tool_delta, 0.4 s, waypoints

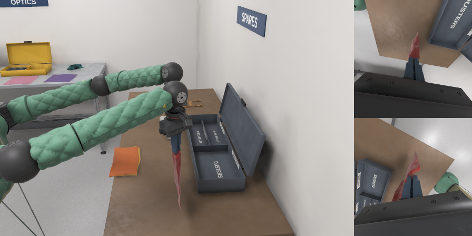R -13 561 957, 0 100 0, -74 0 -67, 3. L -23 561 1171, 1 96 -28, 100 0 5, 2. Base. Camera 1686, -1 42 91, 100 2 0

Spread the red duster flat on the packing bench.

R500500500500500500502 L500500500500500500498 B500500500
